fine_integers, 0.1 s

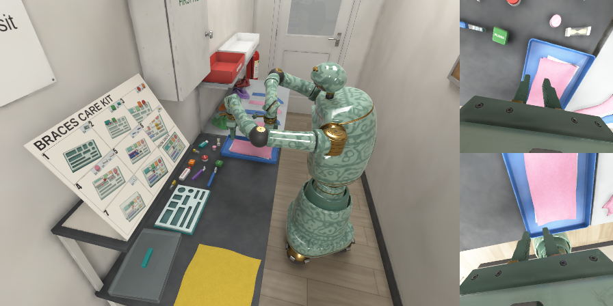R 400 57 130, -1 -1 -100, 0 -100 1, 26. L 596 61 131, -2 -2 -100, 2 -100 2, 26. Base. Camera 337 1195 887, 19 -78 -60, -97 -24 0
40036,5703,12990,31332,27,-132,2626,59568,6096,13091,31184,238,-259,2646,0,0,0

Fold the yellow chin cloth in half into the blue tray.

40024,5827,12973,31314,32,-134,2626,59568,6220,13085,31168,245,-256,2646,-98,1264,3
